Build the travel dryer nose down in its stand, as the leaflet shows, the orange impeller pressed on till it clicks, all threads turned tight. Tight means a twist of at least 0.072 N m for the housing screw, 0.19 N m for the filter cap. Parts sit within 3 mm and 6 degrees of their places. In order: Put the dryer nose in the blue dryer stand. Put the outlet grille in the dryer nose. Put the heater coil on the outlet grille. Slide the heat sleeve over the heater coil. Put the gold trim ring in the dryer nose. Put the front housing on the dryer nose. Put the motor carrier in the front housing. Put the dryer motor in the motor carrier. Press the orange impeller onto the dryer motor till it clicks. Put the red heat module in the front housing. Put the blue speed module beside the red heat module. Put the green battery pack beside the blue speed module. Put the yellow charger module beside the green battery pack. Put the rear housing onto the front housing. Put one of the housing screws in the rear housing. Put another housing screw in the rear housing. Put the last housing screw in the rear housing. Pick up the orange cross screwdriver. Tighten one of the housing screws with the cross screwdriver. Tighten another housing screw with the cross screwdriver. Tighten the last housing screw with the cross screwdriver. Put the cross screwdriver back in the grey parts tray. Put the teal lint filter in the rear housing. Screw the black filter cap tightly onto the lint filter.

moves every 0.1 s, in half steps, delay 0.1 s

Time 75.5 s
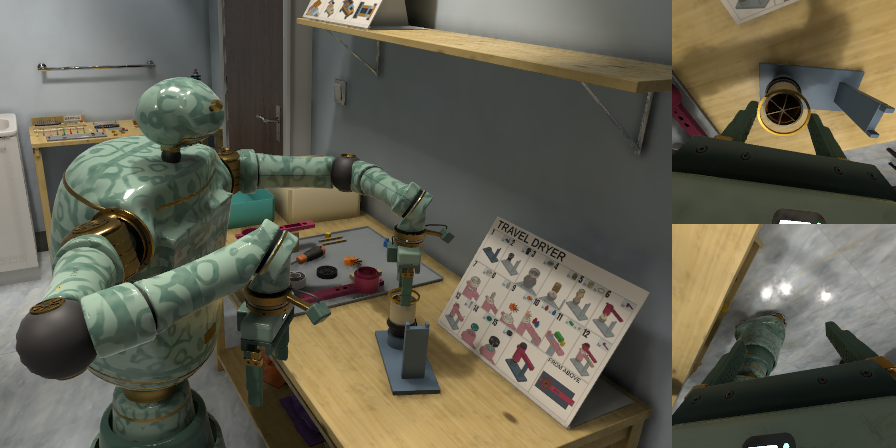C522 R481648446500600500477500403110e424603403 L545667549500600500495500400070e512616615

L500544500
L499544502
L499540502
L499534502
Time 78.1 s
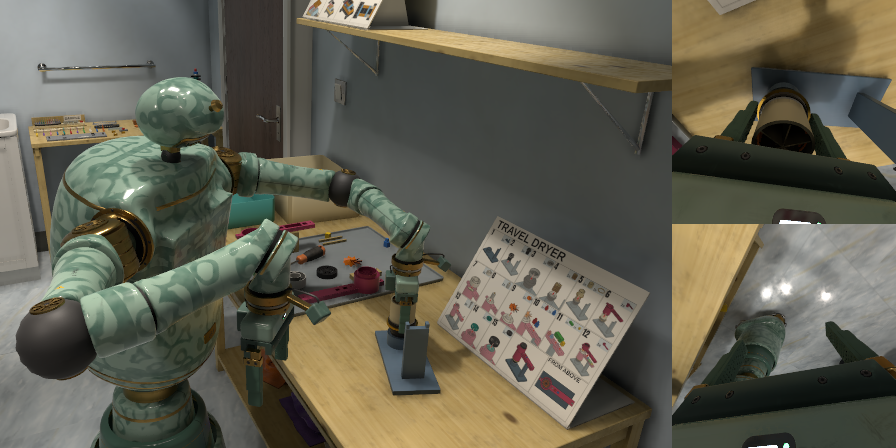C522 R481648446500600500477500403110e424603403 L545683549500600500495500400070e511625614

hold
hold
L498494499
L498480499
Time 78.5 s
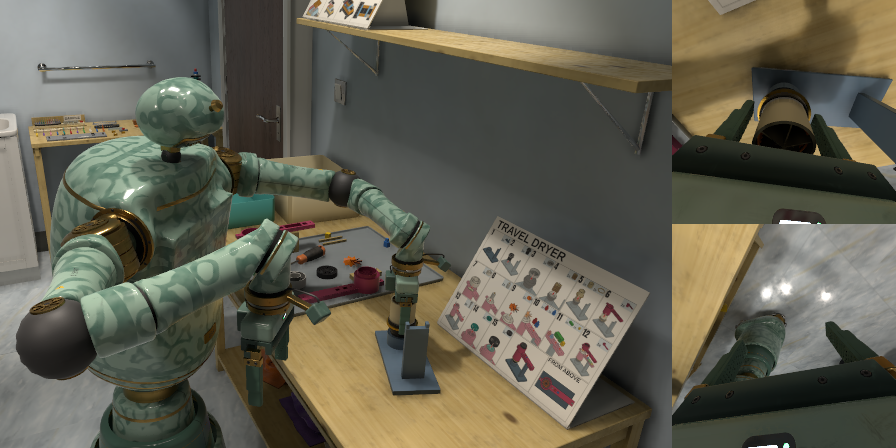C522 R481648446500600500477500403110e424603403 L545684550500600500495500400080e511625614

L500464500
L500448500
L500438500
L498436499
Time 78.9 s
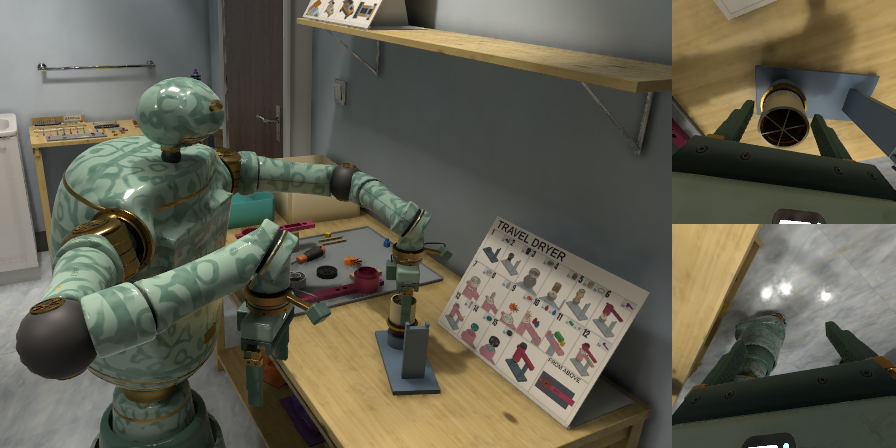C522 R481648446500600500477500403110e424603403 L545674549500600500495500400080e512620615

L496438507
L487444527
L476452551
L462458575
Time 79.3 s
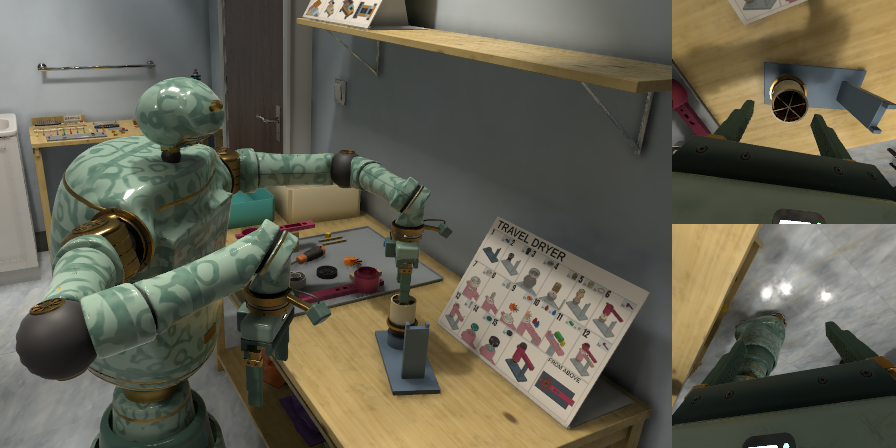C522 R481648446500600500477500403110e424603403 L543662555501600500495500400080e511612620

L456460590
L452462597
L451468599
L452470597
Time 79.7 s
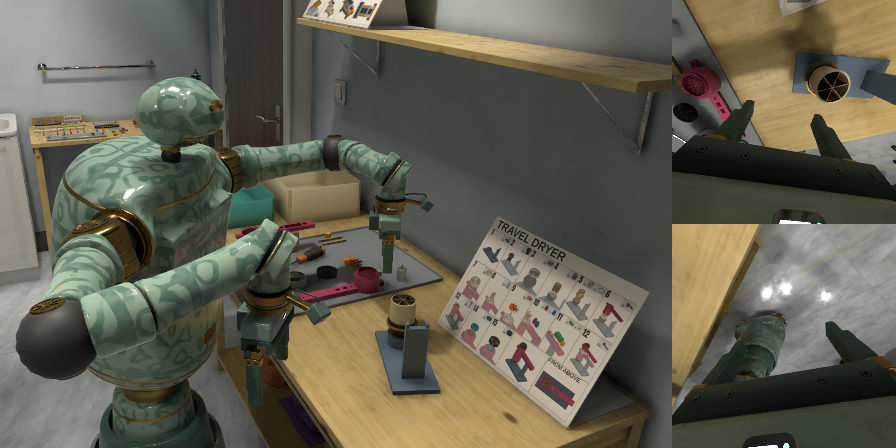C522 R481648447500600500477500403110e424603403 L535655571501600500495500400080e505608635

L455474592
L464480572
L476486551
L488494525
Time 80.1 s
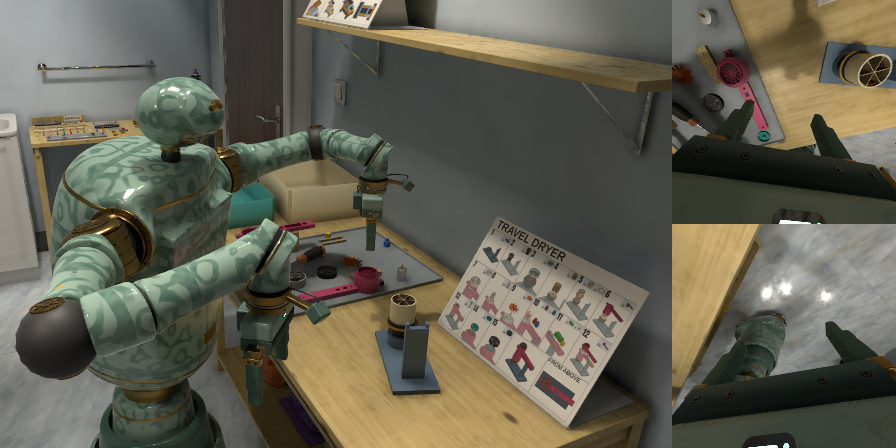C522 R481648447500600500477500403110e424603403 L527650588501600500495500400080e493606651

hold
hold
hold
B500501503
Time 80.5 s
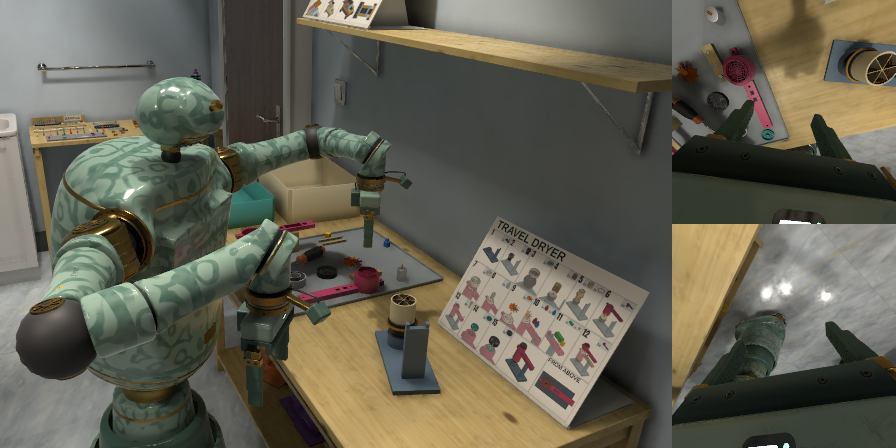C522 R481648446500600500477500403110e424603403 L526650590500600500495500400080e490606653

B500502510
B499505520
B498507530
B498510539
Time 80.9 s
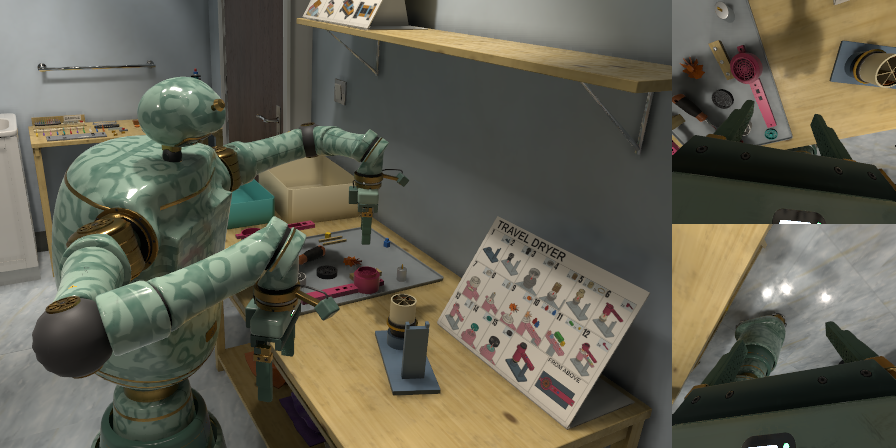C522 R486648452500600500482500402110e431603406 L523650598500600501500501400080e485606659

B497511548
B497513555
B496515563
B496517569
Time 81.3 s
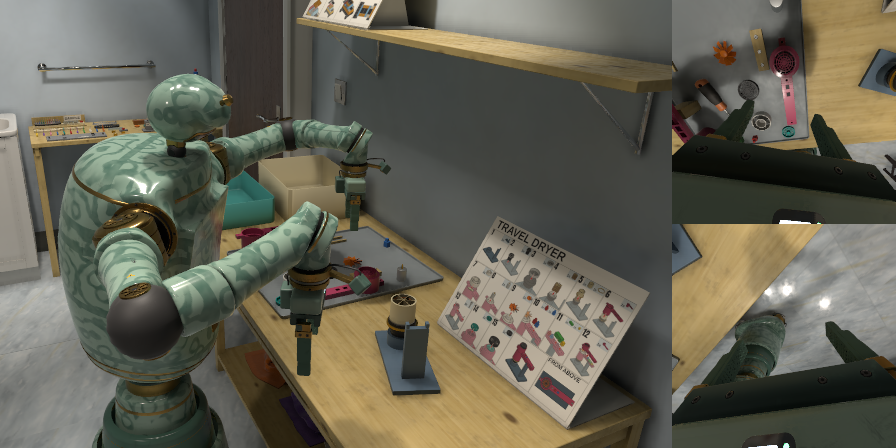C522 R499648472500600500497500400110e452603418 L513650622500600501516501401080e465606676

B496518574
B496518578
B495519581
L498498499 B494520584
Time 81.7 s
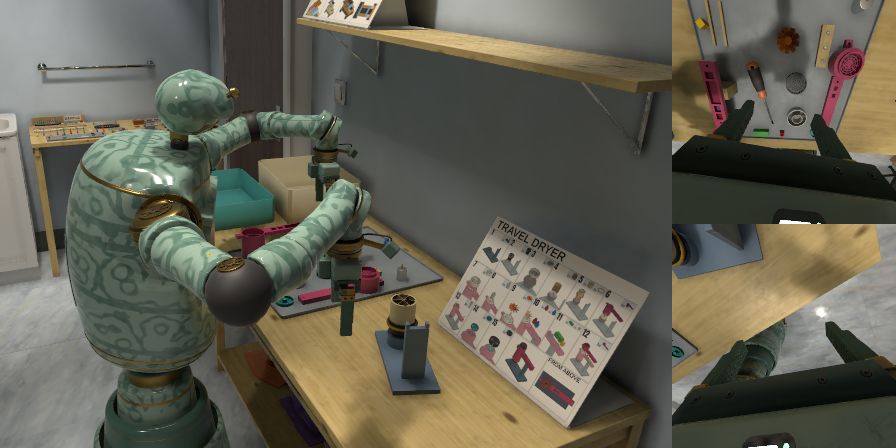C522 R510648499499600500517500401110e472603434 L496650649500600501535501406080e442606691

B494520585
B495520584
B495520582
B495519580
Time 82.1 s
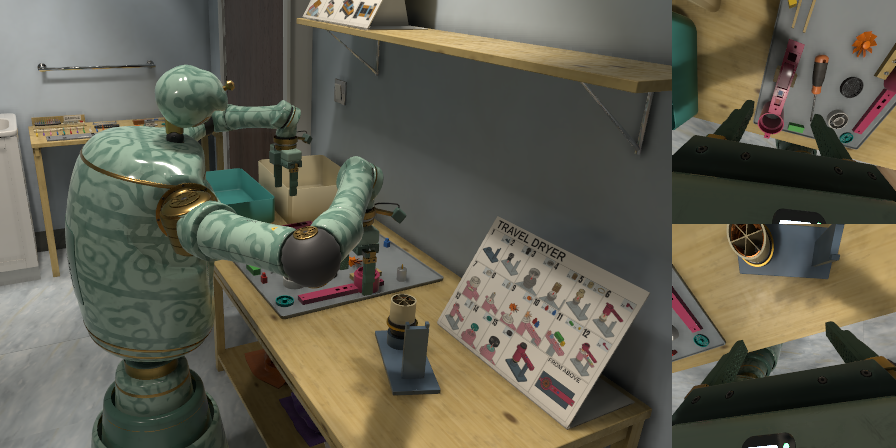C522 R517648540500600500543500410110e501603471 L462650680500600501559500419080e395606707

B495518577
B496517572
B496516566
B497514559
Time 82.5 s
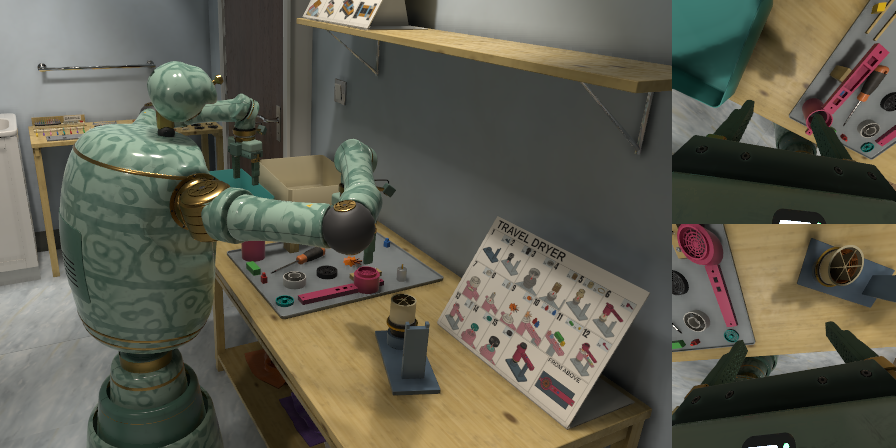C522 R515648572500600500561500421110e513603501 L431650698500600500575500433080e360606709

B497512552
B498510543
B498509534
B499506525
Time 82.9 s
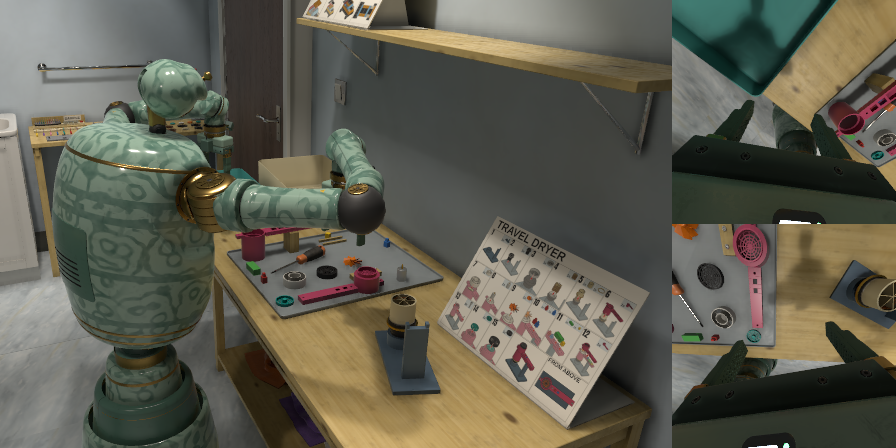C522 R510648590500600500570500429110e517603517 L412650704500600501582500443080e342606707

B499504515
hold
hold
hold
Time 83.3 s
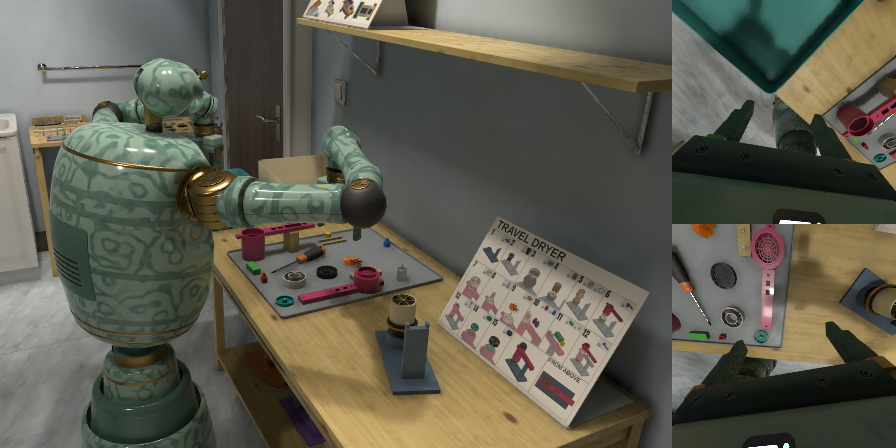C522 R508648595500600500573500431110e518603525 L406650706500600501584500446080e334606706

hold
hold
R493502508500492500500
R489504515500482500500
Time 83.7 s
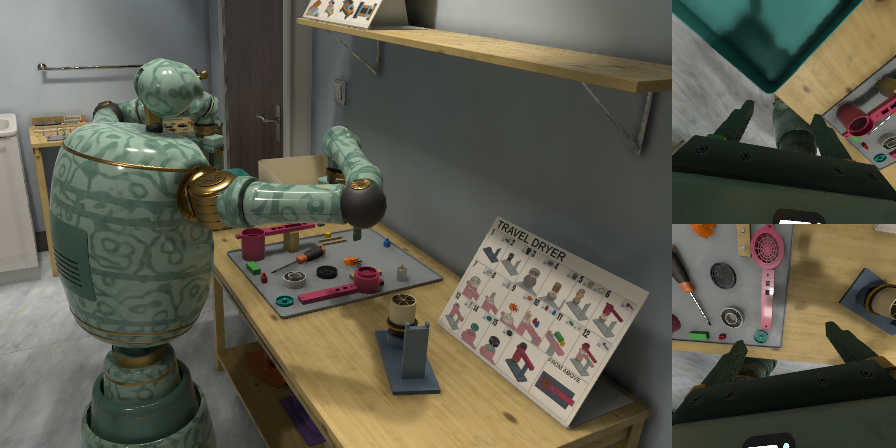C522 R508648596500600500574500433110e518603525 L406650706500600501584501446080e334606706

R482506524500472500500
R478508531500466500460
R476508535500462500460
R476510535500462500460
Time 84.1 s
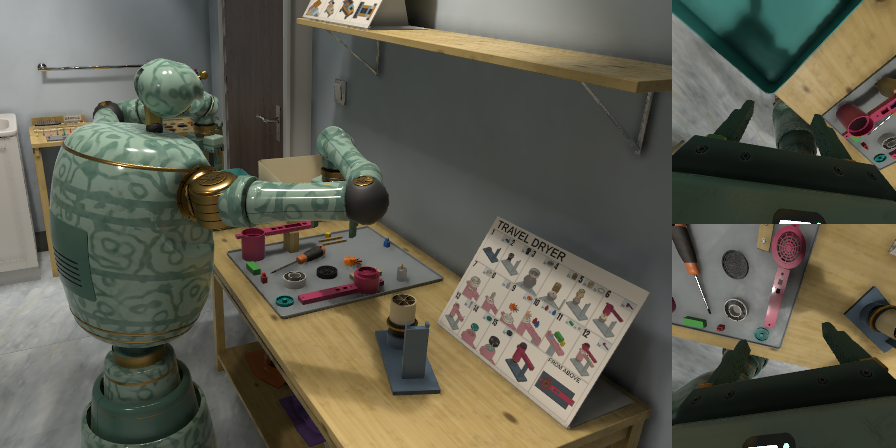C522 R505650601500600499586500449086e520603530 L406650706500600501584501446080e334606706

R476510535500462500477
R476510535502462501500
R476508535502462501500
R474510534500460500500
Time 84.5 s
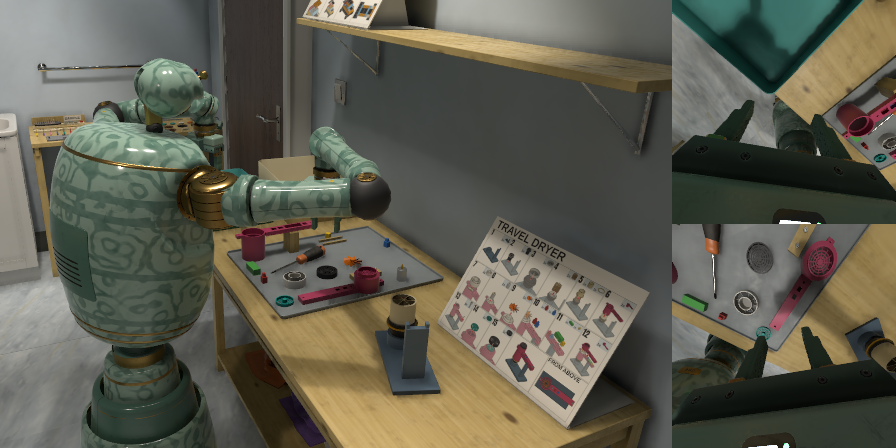C522 R499652609500600499598500478048e522604541 L406650706500600501584501446080e334606706

R473510535501460498500
R475510536501462498500
R476510535502462501500
R477510533502462501500
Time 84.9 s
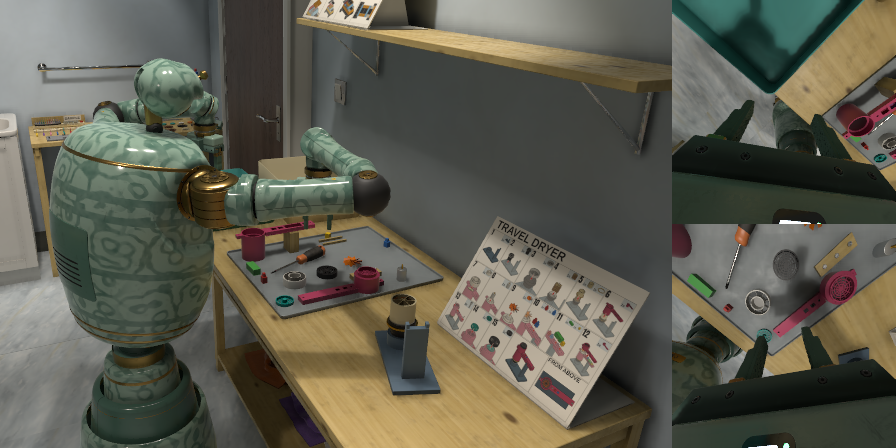C522 R494655617500600499600500506048e522607551 L406650706500600501584501446080e334606706

R476510535500462500500
R474510534500462500500
R473510535500460500500
R476510535500462500500
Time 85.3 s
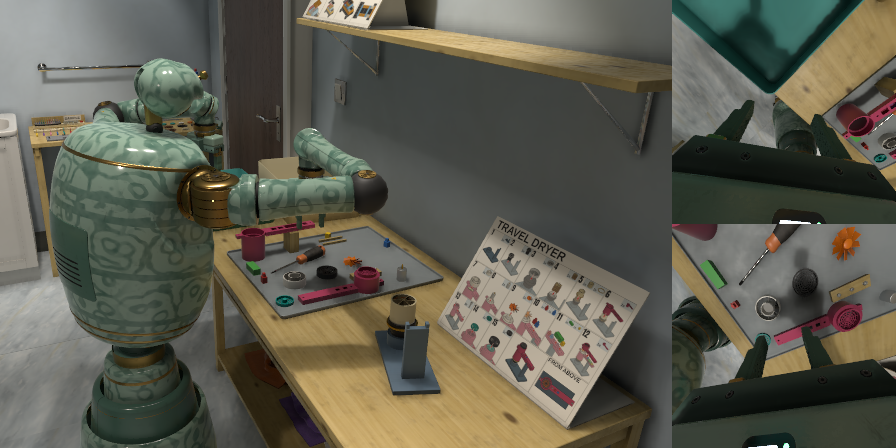C522 R489657624500600499594500534048e521609560 L406650706500600501584501446080e334606706

R476510535502462501500
R476510535502462501500
R476510535501460498500
R476510535501462498500e487526543
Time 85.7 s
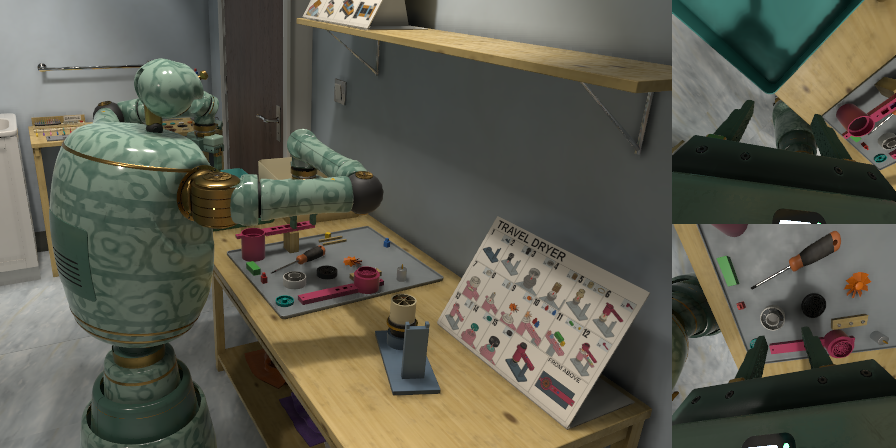C522 R484659632500600500581500559048e519613570 L406650706500600501584501446080e334606706

R476510535502462501500
R476512535502462501500
R476510535500462500500
R474510534500462500500
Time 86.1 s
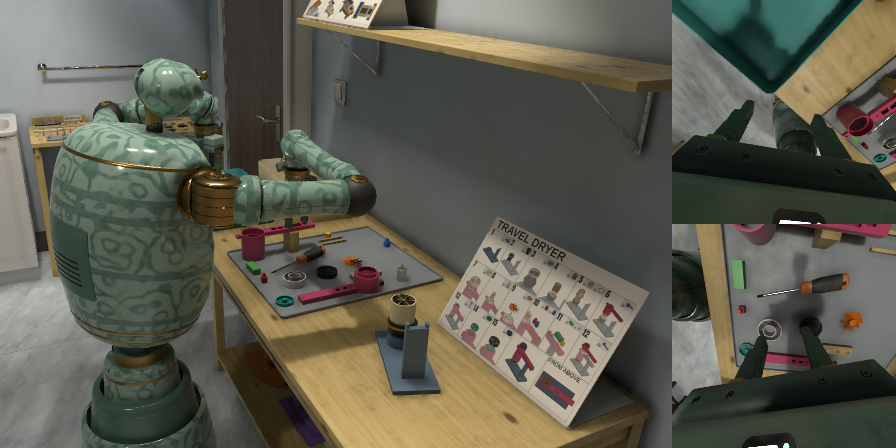C522 R480662638500600500564500577048e517617576 L406650706500600501584501446080e334606706

R474510534501462498500
R476512535503460499500
R476512535502460501500
R477512533500462500500
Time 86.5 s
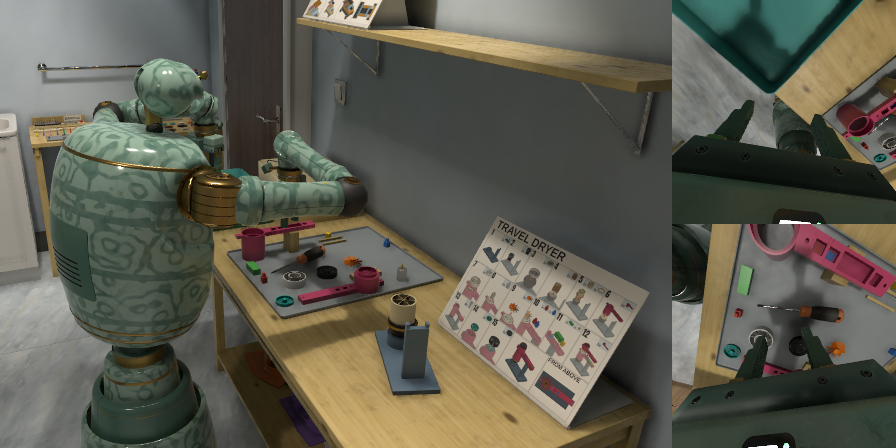C522 R474664646500600500536500593048e512622586 L406650706500600501584501446080e334606706

R476512535500462500500e473526535
R474512534500462500500e471530534
R474512534502462501500
R476512535503462499500
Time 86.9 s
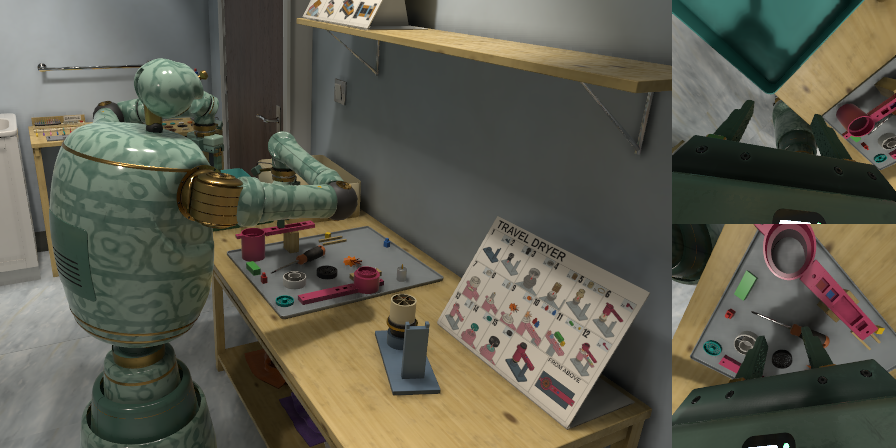C522 R469667654499600499509501600048e506628594 L406650706500600501584501446080e334606706

R476512535501462498500
R474514534501462498500
R476514535502462501500
R476514535502462501500
